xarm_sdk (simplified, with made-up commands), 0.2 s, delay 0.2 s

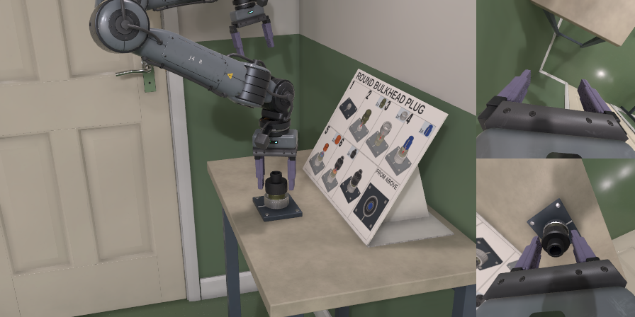R 292 -301 67, 0 -1 -100, -82 57 0, 59. L 485 202 278, 16 -15 -98, -99 -5 -16, 94. Base. Camera -233 -1335 584, 36 86 -37, 91 -40 -4
right.set_servo_cartesian([291.8, -300.8, 66.7, -179.7, -0.2, -124.5])
right.set_gripper_position(535)
left.set_servo_cartesian([485.1, 201.9, 277.6, -170.9, -9.1, -88.6])
left.set_gripper_position(850)
base.move(0.0, 0.0, 0.0)

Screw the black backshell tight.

right.set_servo_cartesian([292.3, -300.4, 67.2, -180.1, -0.3, -71.8])
left.set_servo_cartesian([484.9, 201.9, 277.5, -171.0, -9.1, -88.6])
base.move(-0.2, -0.1, 0.0)
